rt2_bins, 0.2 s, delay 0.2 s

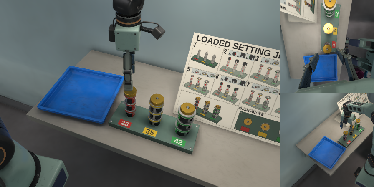R 391 -194 201, 1 -1 -100, -99 -16 0, 70. Base. Camera -133 -333 653, 70 14 -70, 22 -98 2

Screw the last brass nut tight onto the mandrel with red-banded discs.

0 128 128 132 128 128 128 125 128 128 128
